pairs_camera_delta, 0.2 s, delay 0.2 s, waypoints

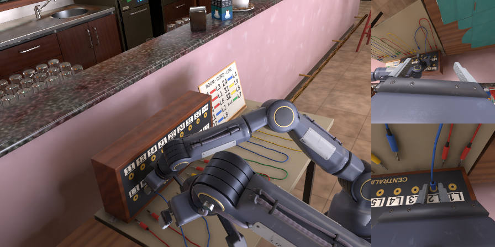R -114 211 1113, -40 56 73, -58 46 -67, 26. L 9 179 686, -21 42 88, -89 30 -35, 110. Base. Camera 832, -8 -85 -51

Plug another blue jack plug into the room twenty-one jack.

R: position x=+48 y=-24 z=-26 rotation rx=-0.1 ry=+0.5 rz=+0.5 | L: position x=+0 y=+0 z=-1 | base forward=+0 left=-1 turn_left=+0.0
